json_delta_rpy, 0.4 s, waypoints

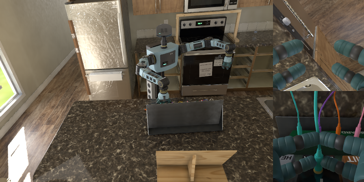R 567 -409 171, -3 1 -100, 50 87 -1, 0, tips 19 -4 107, 19 6 107, -19 10 106, -19 -10 107. L 522 396 220, 0 -1 -100, -34 94 -1, 35, tips 19 26 110, 19 -26 110, -19 -25 110, -19 26 111. Base. Camera 1584 -1184 1146, -74 40 -54, 52 85 -8

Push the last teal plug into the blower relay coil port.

{"right": {"position": {"x": 9.8, "y": -5.8, "z": -0.2}, "rotation": {"roll": 0.0, "pitch": 0.0, "yaw": 0.1}, "thumb": {"thumb_x": 0.0, "thumb_y": 11.2, "thumb_z": -10.4}, "index": {"index_x": 0.0, "index_y": -17.7, "index_z": -17.0}, "middle": {"middle_x": 0.0, "middle_y": -17.6, "middle_z": -16.1}, "ring": {"ring_x": 0.0, "ring_y": 18.2, "ring_z": -16.3}}, "left": {"position": {"x": 1.6, "y": -0.5, "z": -0.7}, "rotation": {"roll": 0.0, "pitch": 0.1, "yaw": 0.0}, "grip": 0.31, "thumb": {"thumb_x": 0.0, "thumb_y": -0.1, "thumb_z": 0.8}, "index": {"index_x": 0.0, "index_y": 0.6, "index_z": 0.4}, "middle": {"middle_x": 0.0, "middle_y": -0.7, "middle_z": -0.2}, "ring": {"ring_x": 0.0, "ring_y": 0.4, "ring_z": 0.1}}}
